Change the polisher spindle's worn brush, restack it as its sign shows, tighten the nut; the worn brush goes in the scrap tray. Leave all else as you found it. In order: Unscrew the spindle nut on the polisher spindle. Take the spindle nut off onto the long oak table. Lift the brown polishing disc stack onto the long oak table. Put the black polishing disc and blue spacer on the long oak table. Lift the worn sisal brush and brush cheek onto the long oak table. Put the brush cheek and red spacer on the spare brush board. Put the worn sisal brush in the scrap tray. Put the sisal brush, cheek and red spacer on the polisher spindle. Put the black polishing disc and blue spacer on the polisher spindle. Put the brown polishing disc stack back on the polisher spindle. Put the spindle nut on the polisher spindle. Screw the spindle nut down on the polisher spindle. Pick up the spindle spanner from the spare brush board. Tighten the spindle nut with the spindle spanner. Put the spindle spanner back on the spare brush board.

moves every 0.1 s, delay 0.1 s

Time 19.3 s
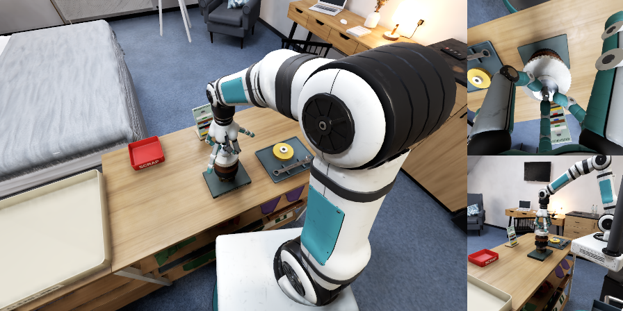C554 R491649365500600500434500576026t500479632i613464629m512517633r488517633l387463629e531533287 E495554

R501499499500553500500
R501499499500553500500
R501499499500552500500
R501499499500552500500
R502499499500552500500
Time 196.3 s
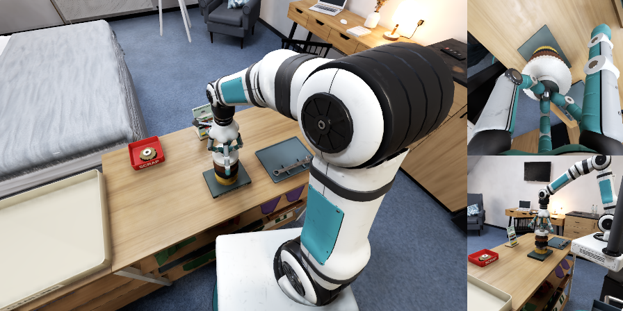C554 R491649365500600499595500531015t500485633i601467639m510514632r491512632l399467640e531534288 E495554

R502499500500554500500
R502499500500554500500
R502499500500554500500
R502499500500551500500
R503499500500532500500
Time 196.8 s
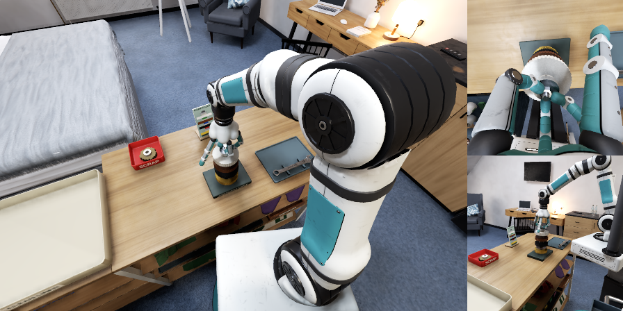C554 R491649365499600500578500437015t500485633i601467639m510513633r492512632l400468640e531533288 E495554

R503499500500512500500
hold
hold
Rt500511491i499501501m493492493r504492493
R503499499500498500500t500504497i499500500m497497498r502497498
Rt500499500i501500500m501500500r500501500
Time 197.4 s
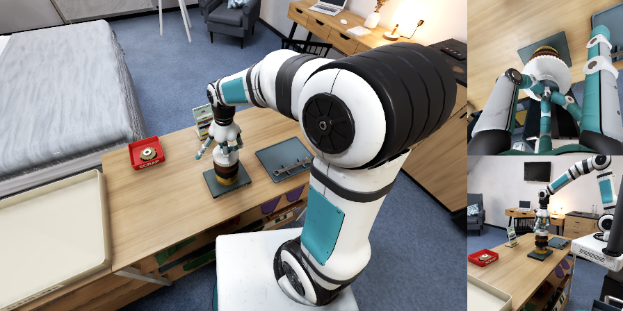C554 R491649365499600500564500424015t500485633i601467640m511513633r492513632l400468640e531533288 E495554

R503499500500498500500m501501500
Rt500499500r499501500
R502499499m501501500
R502497499500500500500t500497499m502503500r499502499
R501493499500502500500t500493499i504498497m503506500r496506499l496499497
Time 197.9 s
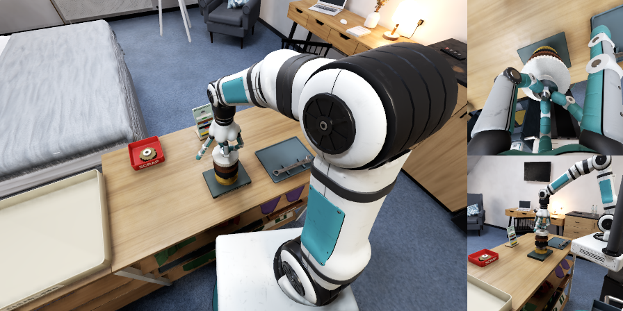C554 R491649365499600500566500425019t500482633i601467639m512514633r491514633l400468640e531533287 E495554

R501487499t500493499i508497494r495506500l493498495
R501484499t500496500i509497493m501503500r496504501l490497492
R501484499i507498494r498501501l491497493
R501488499i505499496l494498494
R501493499i503499497
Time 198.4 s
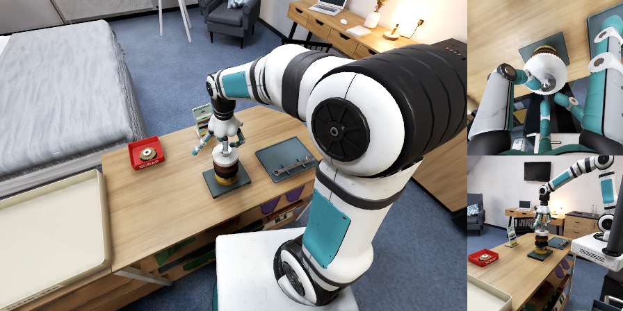C554 R491642365499600500565500424032t500475632i610464632m514519633r486520633l391465633e532533285 E495554

Rl496499496
Rl496499496
Ri501500499l496499496
Rl496498496
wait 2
R509500501500492500500
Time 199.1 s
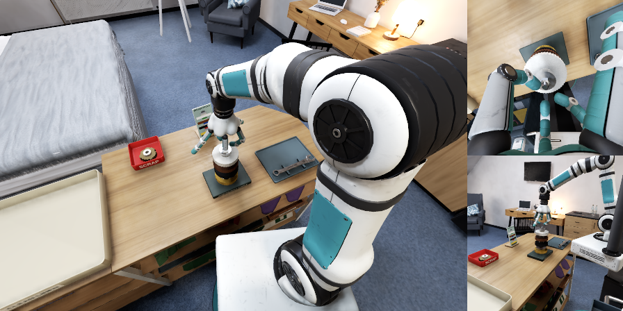C554 R491641365499600500565500424032t500476632i612464629m514519633r486520633l390464632e532532284 E495554

R519502503500482500500
R531507505500472500500
R540512506500463500500
R544518507500459500500
R544523508501458500500
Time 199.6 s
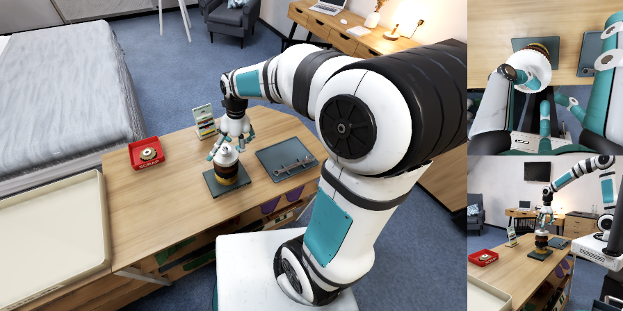C554 R502644368500600499589500454032t500476632i613464629m514519633r486519633l389464631e535532285 E495554

R543525508501457500500
R544525507500457500500
R544525508500457499500
R544526508501457499500
R544525508501457500500
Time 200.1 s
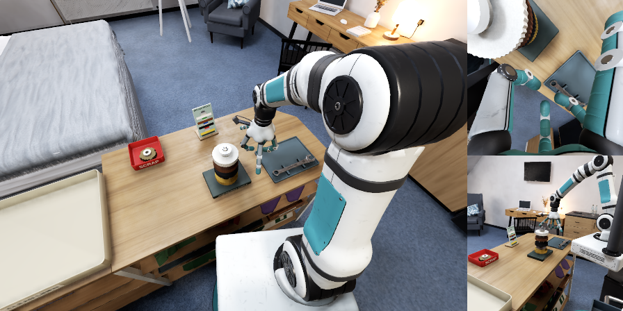C554 R525658372500600499595501530032t500476632i613464629m514519633r486519633l389464631e538534292 E495554

R544525507500457500500
R544525507500457500500
R543525508501457500500
R543525508501457499500
R544525507501457499500
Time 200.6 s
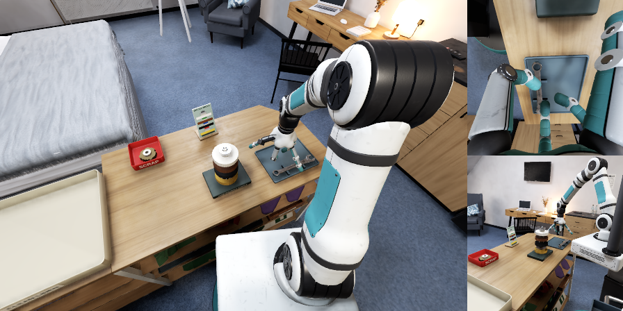C554 R548672376499600499545501589032t500476632i613464629m514519633r486519633l389464631e544539303 E495554

R543525507500458499500
R541524507500459499500
R535520506500464500500
R526514504501474500500
R516508502501485499500
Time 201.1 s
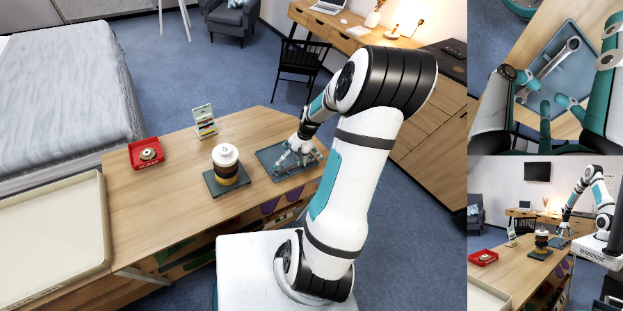C554 R570685380500600499473501596032t500476632i613464629m514519633r486519633l389464631e554546315 E495554

R506503500500493499500
hold
hold
R500499499
hold
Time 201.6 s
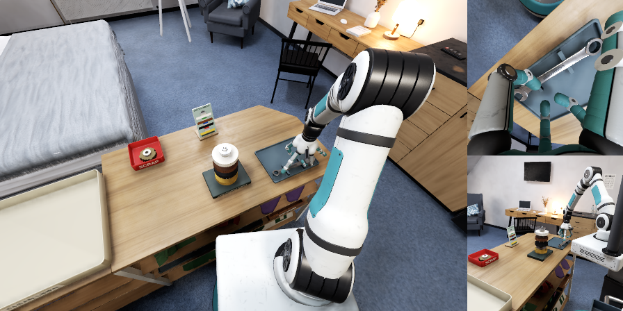C554 R574688381501600500459501591032t500476632i613464629m514519633r486519633l389464631e556548317 E495554

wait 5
R499511500
R497524501501499501500
R497530501
R499529500
R500522499
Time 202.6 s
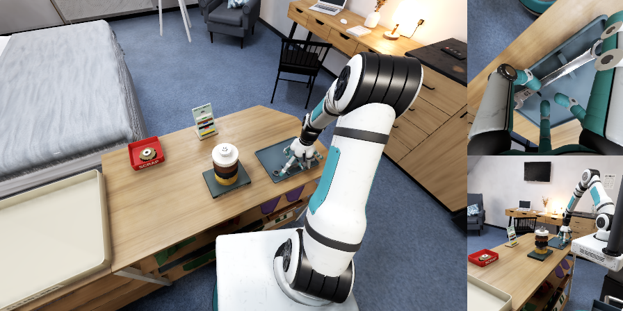C554 R573696382500600500458500591032t500476632i613464629m514519633r486519633l389464631e557552322 E495554

R500515498
R500507499
hold
hold
hold
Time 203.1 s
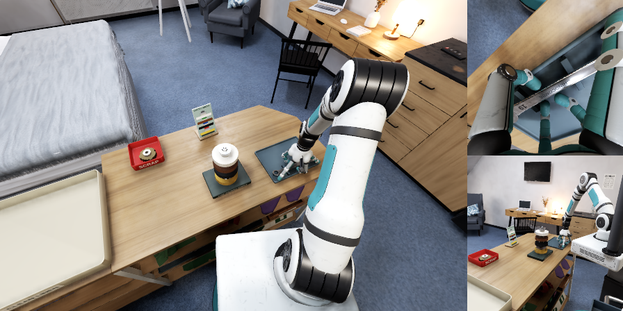C554 R573703382500600500459499591032t500476632i613464629m514519633r486519633l389464631e558557326 E495554

Rt500503500m498497500r502497500
Rt500505500m497496500r503496500
Rm497496500r503496500
Rt500504500m497496500r503496500
R500499499t500499500m497496500r503496500
Rm497496500r503496500
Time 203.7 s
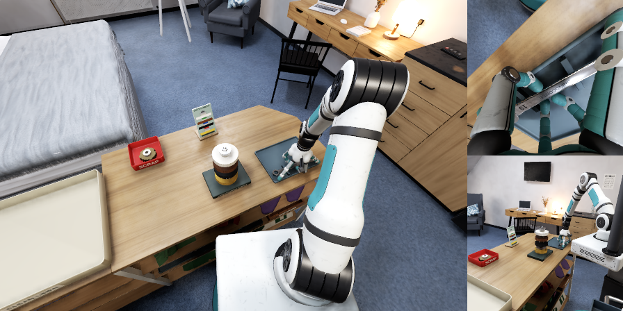C554 R573703382500600500459499591021t500481633i613464629m511515633r489515633l389464631e558556326 E495554

Rt500503498m498498498r502498498l499500499
Rt500511493i496501504m496494494r504494494l501501501
Rt500517488i494502505m494491490r506490490l504502504
Rt500516488i494502505m494489490r506489490l506502505
R500497499t500515489i494502505m494488491r506488491l507502506
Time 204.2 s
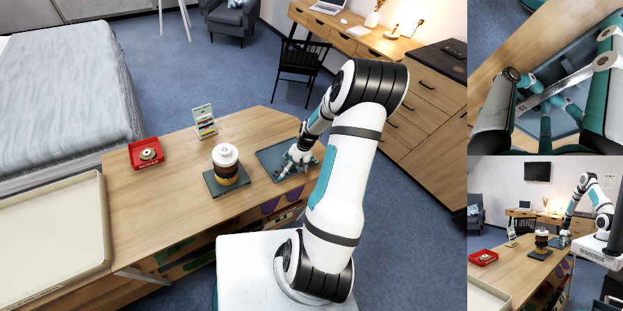C554 R573703382500600500459500591015t500483631i609465632m508513631r492513631l391465633e558556326 E495554

R500496499i494502505m495488492l508502506
R500493499i494502505
R500489499i494502505r505488491l505502504
R500486499i494502504l506502504
R501484500
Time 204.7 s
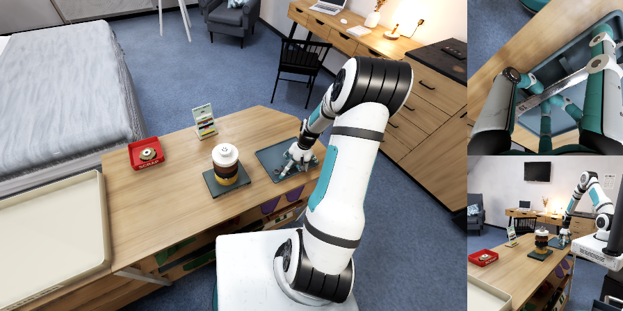C554 R573700381500600500458500591015t500483631i602467639m507513631r493513631l398467639e558555324 E495554

R501485500m496488492l502500501
R500487499i496501502r504488492l502501501
R500491499i496501502r504488491l503501501
Ri495501502m496488491l503501502
Ri496501502r504487491l504501502
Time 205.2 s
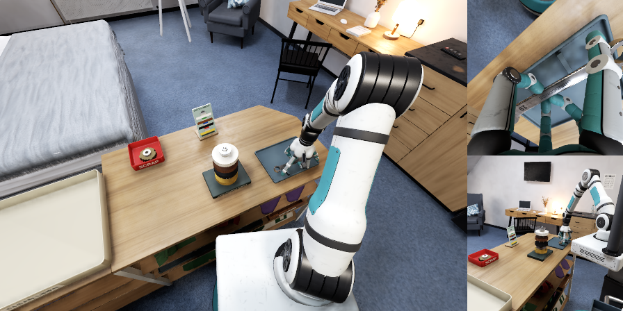C554 R573694382500600500459499591015t500483631i595469643m508512631r493513631l405469642e557551321 E495554

Ri496501502r503487491l504501502
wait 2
Ri498501501m497487491l502501501
Ri508497495l493498496
Rt500515488i510497494l488496492
Ri511496493l487496492
Ri511497492l488496491
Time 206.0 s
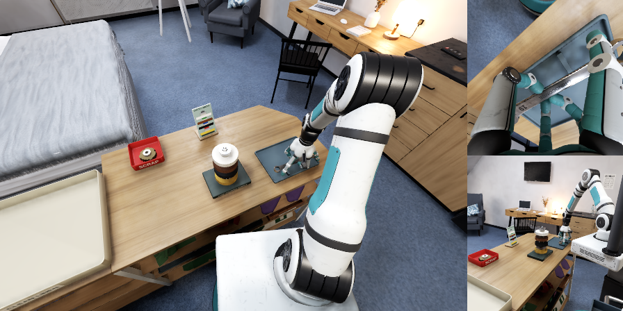C554 R573694382500600500459499591015t500483631i597468641m508512631r492512631l401467640e557551321 E495554

Ri510497493l491497492
Ri509497492
Ri506498494
hold
hold
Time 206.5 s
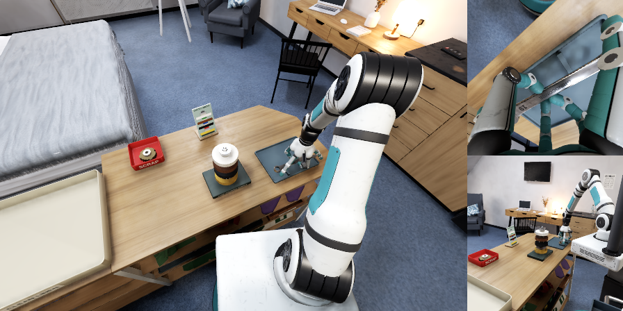C554 R573694382500600500459499591015t500483631i610464631m508512631r492512631l390464631e557551321 E495554

hold
R492493494500496500500
R484486489500491500500
R476480483500486500500
R471477480500483500500
R468476480500481500500
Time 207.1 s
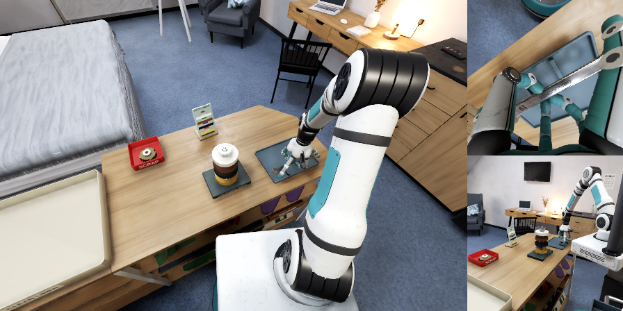C554 R565688377500600500445500584015t500483631i609464631m508512631r492512631l390464630e551545313 E495554

R469476480500481500500
R469475479500482500500
R469475479499482500500
R469475479499481501500
R470476480500481501500
